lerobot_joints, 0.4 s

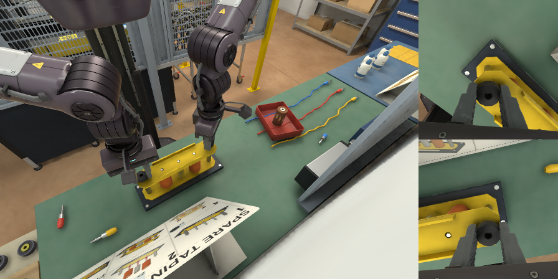R joints 80 28 -103 93 -73 -9 -20, 461 -103 119, 0 0 -100, -12 -99 0, 27. L joints 96 24 -125 96 -57 2 20, 461 111 119, 0 0 -100, 62 -78 0, 27. Torso joints 857. Base. Camera 760 -99 581, -52 36 -78, 54 84 3
{"right_j1.pos": 80.5, "right_j2.pos": 28.5, "right_j3.pos": -102.5, "right_j4.pos": 92.5, "right_j5.pos": -73.1, "right_j6.pos": -9.5, "right_j7.pos": -19.6, "right_grip.pos": 24, "left_j1.pos": 96.2, "left_j2.pos": 23.6, "left_j3.pos": -124.6, "left_j4.pos": 96.3, "left_j5.pos": -57.3, "left_j6.pos": 1.9, "left_j7.pos": 20.0, "left_grip.pos": 24, "t1.pos": 857.0, "forward.pos": 0.0, "left.pos": 0.0, "turn_left.pos": 0.0}

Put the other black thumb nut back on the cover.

{"right_j1.pos": 80.1, "right_j2.pos": 28.5, "right_j3.pos": -102.1, "right_j4.pos": 92.7, "right_j5.pos": -73.4, "right_j6.pos": -9.9, "right_j7.pos": 34.9, "right_grip.pos": 13, "left_j1.pos": 99.1, "left_j2.pos": 21.9, "left_j3.pos": -128.8, "left_j4.pos": 97.1, "left_j5.pos": -53.7, "left_j6.pos": 4.0, "left_j7.pos": -32.7, "left_grip.pos": 13, "t1.pos": 856.5, "forward.pos": 0.0, "left.pos": 0.0, "turn_left.pos": 0.0}
